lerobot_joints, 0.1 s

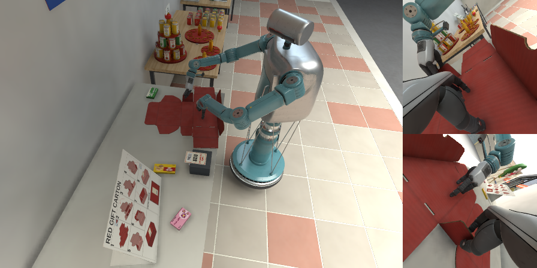R joints 59 21 -49 59 79 -58 -79, 623 -119 836, 35 3 -94, 3 100 5, 4, tips 15 32 124, 16 59 125, 6 43 75. L joints 69 23 -86 77 77 -42 -20, 515 17 797, 1 0 -100, -34 94 0, 47, tips 13 -5 125, 15 -92 126, 7 -43 73. Torso joints 300. Base. Camera 555 1197 1912, -3 -66 -75, -100 0 4
{"right_j1.pos": 59.4, "right_j2.pos": 20.9, "right_j3.pos": -48.8, "right_j4.pos": 59.4, "right_j5.pos": 78.8, "right_j6.pos": -58.2, "right_j7.pos": -78.6, "right_grip.pos": 4, "right_thumb_x.pos": 15.4, "right_thumb_y.pos": 32.1, "right_thumb_z.pos": 124.3, "right_index_x.pos": 15.9, "right_index_y.pos": 59.5, "right_index_z.pos": 125.3, "right_middle_x.pos": 6.3, "right_middle_y.pos": 43.4, "right_middle_z.pos": 74.8, "left_j1.pos": 69.0, "left_j2.pos": 22.5, "left_j3.pos": -85.7, "left_j4.pos": 77.2, "left_j5.pos": 77.4, "left_j6.pos": -42.2, "left_j7.pos": -20.1, "left_grip.pos": 49, "left_thumb_x.pos": 12.9, "left_thumb_y.pos": -5.5, "left_thumb_z.pos": 124.6, "left_index_x.pos": 14.8, "left_index_y.pos": -91.6, "left_index_z.pos": 125.7, "left_middle_x.pos": 6.5, "left_middle_y.pos": -43.3, "left_middle_z.pos": 73.3, "t1.pos": 299.5, "forward.pos": 0.0, "left.pos": 0.0, "turn_left.pos": 0.0}

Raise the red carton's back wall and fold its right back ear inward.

{"right_j1.pos": 60.6, "right_j2.pos": 20.2, "right_j3.pos": -50.5, "right_j4.pos": 59.6, "right_j5.pos": 75.7, "right_j6.pos": -58.4, "right_j7.pos": -74.7, "right_grip.pos": 0, "right_thumb_x.pos": 15.5, "right_thumb_y.pos": 36.2, "right_thumb_z.pos": 124.4, "right_index_x.pos": 15.9, "right_index_y.pos": 55.5, "right_index_z.pos": 125.3, "right_middle_x.pos": 6.3, "right_middle_y.pos": 43.5, "right_middle_z.pos": 75.1, "left_j1.pos": 66.9, "left_j2.pos": 22.7, "left_j3.pos": -86.0, "left_j4.pos": 75.7, "left_j5.pos": 78.0, "left_j6.pos": -40.5, "left_j7.pos": -22.4, "left_grip.pos": 54, "left_thumb_x.pos": 15.2, "left_thumb_y.pos": -1.8, "left_thumb_z.pos": 124.7, "left_index_x.pos": 15.0, "left_index_y.pos": -92.9, "left_index_z.pos": 125.7, "left_middle_x.pos": 6.5, "left_middle_y.pos": -43.3, "left_middle_z.pos": 73.4, "t1.pos": 298.6, "forward.pos": 0.0, "left.pos": 0.0, "turn_left.pos": 0.0}
